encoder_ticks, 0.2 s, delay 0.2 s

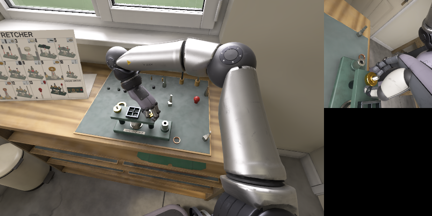R joints 117 23 59 84 133 109 25, 435 -95 925, 0 0 -100, -90 -44 0, 33, tips 13 16 104, 20 63 106, 5 62 105, -8 34 55. Torso joints 682. Base. Head -20 51. Camera 122 -27 1349, 59 -21 -78, -34 -94 0
3379,2306,2722,3001,3562,3289,2334,33,13,16,104,20,63,106,5,62,105,-8,34,55,682,0,0,2048,1819,2631

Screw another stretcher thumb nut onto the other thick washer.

3378,2308,2721,2996,3572,3286,2349,20,13,23,104,20,52,105,5,54,105,-8,34,55,682,0,0,2048,1820,2631
